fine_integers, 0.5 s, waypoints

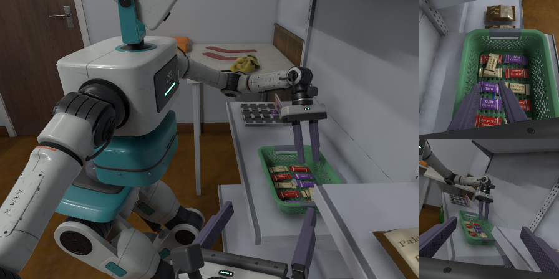R 399 -338 250, 30 95 -7, 92 -27 27, 128. L 549 88 94, 17 -52 -84, -93 -36 3, 38. Base. Camera 364 -694 589, -14 86 -50, 99 16 -1
39943,-33783,25044,-13791,-13349,-15747,12800,54885,8831,9441,22547,-15262,6414,3810,0,0,0

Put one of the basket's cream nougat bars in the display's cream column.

39937,-33793,25041,-13806,-13339,-15767,12800,56709,262,7350,18778,-19109,5565,3810,-1,1,4
